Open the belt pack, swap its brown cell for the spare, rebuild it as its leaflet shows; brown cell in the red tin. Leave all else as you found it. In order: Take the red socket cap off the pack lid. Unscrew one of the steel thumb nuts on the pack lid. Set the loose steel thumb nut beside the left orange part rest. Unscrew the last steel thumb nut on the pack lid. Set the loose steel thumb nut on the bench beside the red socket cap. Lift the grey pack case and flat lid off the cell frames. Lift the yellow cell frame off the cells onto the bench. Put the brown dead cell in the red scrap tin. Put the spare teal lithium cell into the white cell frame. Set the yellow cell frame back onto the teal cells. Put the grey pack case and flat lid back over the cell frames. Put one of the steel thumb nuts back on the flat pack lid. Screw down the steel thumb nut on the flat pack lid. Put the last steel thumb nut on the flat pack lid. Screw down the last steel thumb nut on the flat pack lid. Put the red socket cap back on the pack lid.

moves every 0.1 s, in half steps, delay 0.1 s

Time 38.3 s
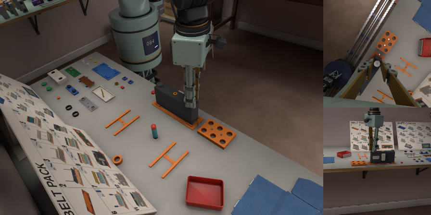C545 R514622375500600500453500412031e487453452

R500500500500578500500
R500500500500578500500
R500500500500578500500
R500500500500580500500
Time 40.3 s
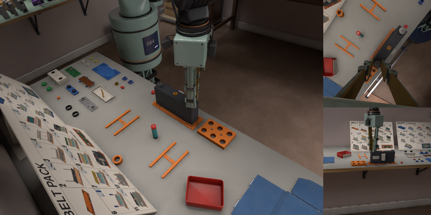C545 R514622374500600500541500591031e488453452

R500500500498560500500
R500500500500540500500
R500500498500520500500
hold
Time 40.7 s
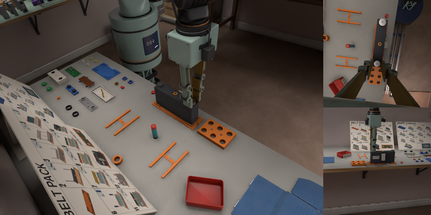C545 R514622375500600500574500567031e488453452

R500500500
R500500500500500500486
hold
hold
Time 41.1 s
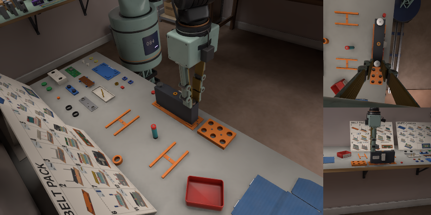C545 R514622375500600500575500567023e488453452

hold
hold
R500500500500498500493
R500500500500498500504
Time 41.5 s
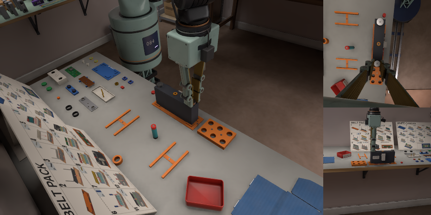C545 R514622375500600500574500567022e488453452

R500500500500500500500
hold
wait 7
R500502500500466500500
R500502500500432500500
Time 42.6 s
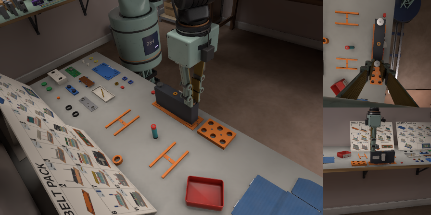C545 R514622375500600500567500575022e488453452

R500502500500422500500
R500502500500420500500
R500502500500420500500
R500502500500420500500
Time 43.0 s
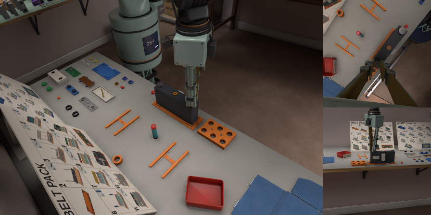C545 R514622375500600500512500599022e488453452

R500502500500420500500
R500502500500420500500
R500502500500420500500
R500502500500420500500
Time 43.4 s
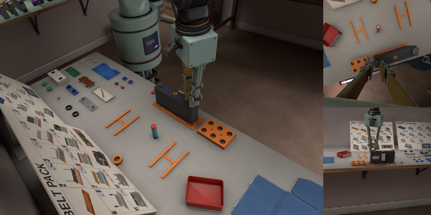C545 R514622375500600500452500588022e487453452

R500502500500420500500
R500502500500420500500
R500502500500422500500
R500502500500422502500
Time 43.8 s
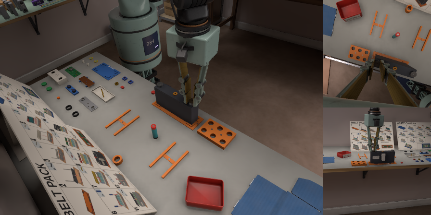C545 R514622375500600500411500545022e487453452

R500502500500420502500
R500502500500420500500
R500502500500420500500
R500502500500420500500
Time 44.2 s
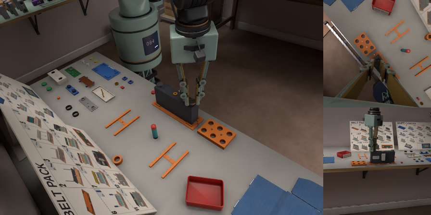C545 R514622375500600500401500485022e487453452

R500502500500420500500
R500502500500420500500
R500502500500422500500
R500502500500422500500
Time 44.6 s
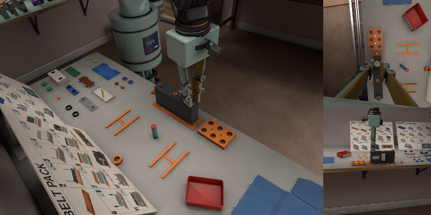C545 R514622375500600500428500430022e487453452

R500502500500420500500
R500502500500420500500
R500502500500422500500
R500502500500422500500
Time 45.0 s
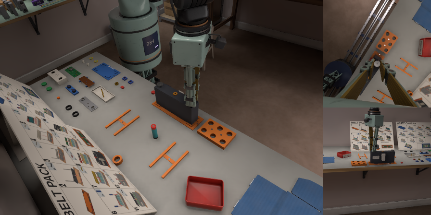C545 R514622375500600500474500403022e487453452

R500502500500420500500
R500502500500420500500
R500502500500422500500
R500502500500420500500
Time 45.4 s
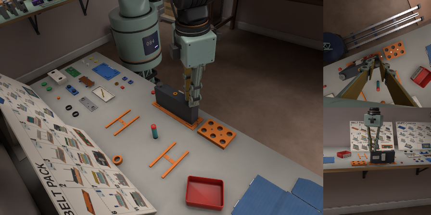C545 R514622375500600500541500409022e487453452

R500502500500420500500
R500502500500422500500
R500502500500422500500
R500502500500420500500
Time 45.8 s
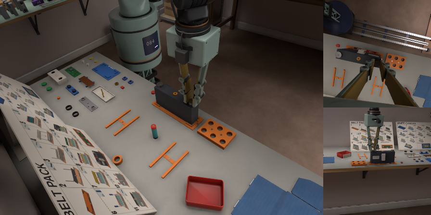C545 R514622374500600500582500443022e487453452

R500502500500422500500
R500502500500442500500
R500502500500464500510
R500502500500482500509
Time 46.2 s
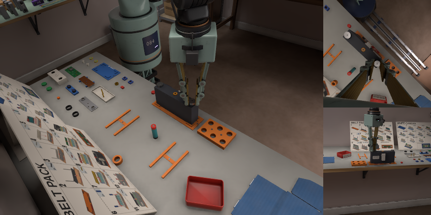C545 R514622374500600500599500490022e487453452

hold
hold
R500500500500504500500
R500500500500532500500
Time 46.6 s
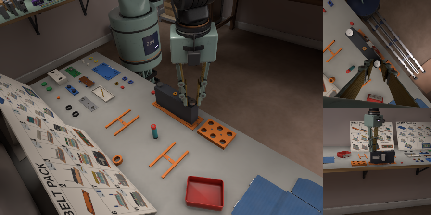C545 R514622374500600500600500494031e488453452

R500500500500562500500
R500500500500576500500
R500500500500580500500
R500500500500580500500
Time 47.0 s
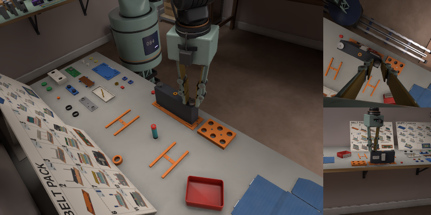C545 R514622374500600500582500443031e487453452

R500500500500580500500
R500500500500580500500
R500500500500578500500
R500500500500578500500
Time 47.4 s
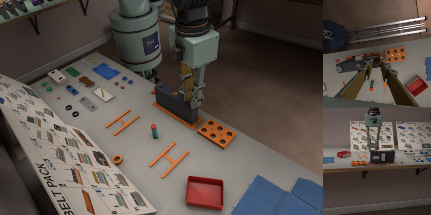C545 R514622374500600500541500409031e487453452

R500500500500580502500
R500500500500580502500
R500500500500578500500
R500500500500578500500
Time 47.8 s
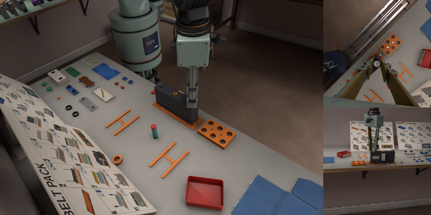C545 R514622374500600500474500403031e488453452

R500500500500580500500
R500500500500580500500
R500500500500578500500
R500500500500578500500
